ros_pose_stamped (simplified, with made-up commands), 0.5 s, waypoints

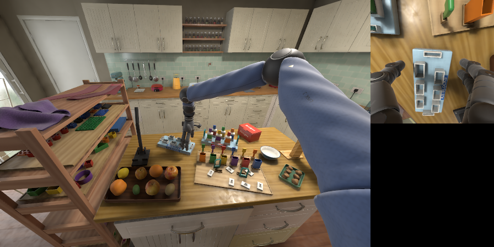R 863 -102 78, -1 -1 -100, -89 45 1, 130, tips 0 -78 176, 15 75 178, -15 75 178. Base. Head -5 30. Camera 149 -13 640, 86 -8 -50, -9 -100 0
pose: {position: {x: 0.8629, y: -0.1017, z: 0.0779}, orientation: {x: 0.522, y: -0.853, z: 0.000, w: 0.005}}
gripper: {position: 0.1303}
thumb: {thumb_x: 0.0000, thumb_y: -0.0775, thumb_z: 0.1765}
index: {index_x: 0.0152, index_y: 0.0752, index_z: 0.1783}
middle: {middle_x: -0.0152, middle_y: 0.0753, middle_z: 0.1784}
base: {forward: 0.0000, left: 0.0000, turn_left: 0.000}
head: {pan: -0.090, tilt: 0.515}

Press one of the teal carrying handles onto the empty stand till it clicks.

pose: {position: {x: 0.8609, y: -0.1016, z: 0.0919}, orientation: {x: 0.522, y: -0.853, z: 0.003, w: 0.003}}
gripper: {position: 0.1016}
thumb: {thumb_x: 0.0000, thumb_y: -0.0631, thumb_z: 0.1766}
index: {index_x: 0.0152, index_y: 0.0583, index_z: 0.1783}
middle: {middle_x: -0.0152, middle_y: 0.0585, middle_z: 0.1783}
base: {forward: 0.0001, left: 0.0001, turn_left: 0.000}
head: {pan: -0.088, tilt: 0.515}
